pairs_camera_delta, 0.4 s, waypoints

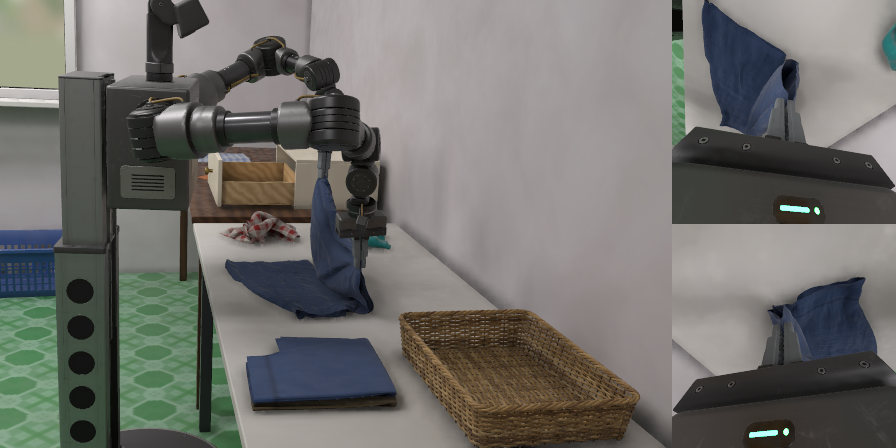R 56 89 1812, -2 93 37, -98 6 -20, 3. L -37 -141 2197, -9 99 9, 85 3 53, 2. Base. Camera 666, 6 -97 -24

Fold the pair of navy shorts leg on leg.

R: position x=+21 y=-8 z=+2 rotation rx=+1.0 ry=-0.7 rz=+1.9 grip=+1 | L: position x=+24 y=-17 z=+0 rotation rx=-0.2 ry=-12.7 rz=-2.7 grip=+1 | base forward=+0 left=+0 turn_left=+0.0
